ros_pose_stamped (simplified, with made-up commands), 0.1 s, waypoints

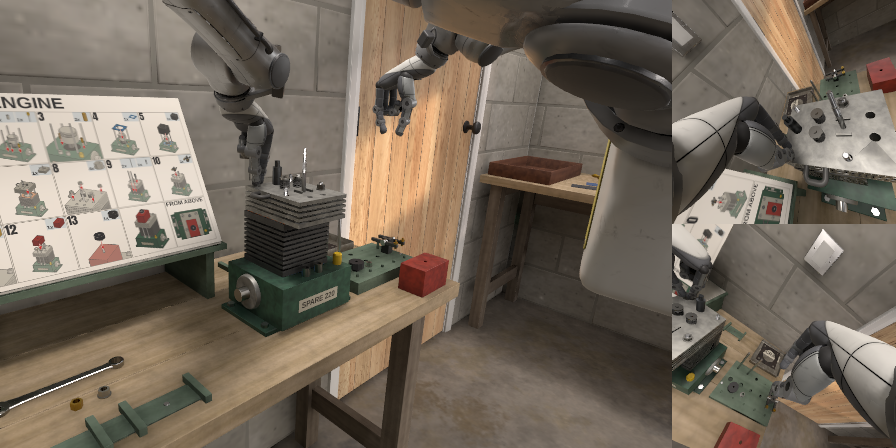R 591 -249 352, 1 0 -100, 100 0 1, 12, tips 15 31 134, 17 70 135, 7 47 80, -11 43 71. L 695 15 257, 0 0 -100, -55 84 0, 0, tips 17 -43 134, 19 -59 136, 7 -49 68, -11 -47 60. Base. Camera 42 512 422, 64 -71 -29, -73 -68 6
right_pose: {position: {x: 0.5906, y: -0.2486, z: 0.3522}, orientation: {x: 0.709, y: 0.706, z: 0.003, w: 0.001}}
right_gripper: {position: 0.0120}
right_thumb: {thumb_x: 0.0153, thumb_y: 0.0307, thumb_z: 0.1342}
right_index: {index_x: 0.0165, index_y: 0.0704, index_z: 0.1354}
right_middle: {middle_x: 0.0067, middle_y: 0.0475, middle_z: 0.0803}
right_ring: {ring_x: -0.0105, ring_y: 0.0432, ring_z: 0.0710}
left_pose: {position: {x: 0.6952, y: 0.0151, z: 0.2572}, orientation: {x: -0.287, y: 0.958, z: 0.002, w: 0.001}}
left_gripper: {position: 0.0000}
left_thumb: {thumb_x: 0.0174, thumb_y: -0.0433, thumb_z: 0.1339}
left_index: {index_x: 0.0187, index_y: -0.0588, index_z: 0.1365}
left_middle: {middle_x: 0.0071, middle_y: -0.0485, middle_z: 0.0675}
left_ring: {ring_x: -0.0107, ring_y: -0.0470, ring_z: 0.0600}
base: {forward: 0.0000, left: 0.0000, turn_left: 0.000}

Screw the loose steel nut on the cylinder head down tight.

right_pose: {position: {x: 0.5918, y: -0.2476, z: 0.3520}, orientation: {x: 0.710, y: 0.704, z: 0.002, w: 0.001}}
right_gripper: {position: 0.0128}
right_thumb: {thumb_x: 0.0153, thumb_y: 0.0302, thumb_z: 0.1344}
right_index: {index_x: 0.0166, index_y: 0.0702, index_z: 0.1352}
right_middle: {middle_x: 0.0067, middle_y: 0.0467, middle_z: 0.0795}
right_ring: {ring_x: -0.0106, ring_y: 0.0434, ring_z: 0.0708}
left_pose: {position: {x: 0.6972, y: 0.0163, z: 0.2550}, orientation: {x: -0.261, y: 0.965, z: 0.002, w: 0.002}}
left_index: {index_x: 0.0175, index_y: -0.0593, index_z: 0.1364}
left_middle: {middle_x: 0.0071, middle_y: -0.0486, middle_z: 0.0675}
left_ring: {ring_x: -0.0107, ring_y: -0.0461, ring_z: 0.0604}
base: {forward: -0.0001, left: -0.0005, turn_left: 0.000}
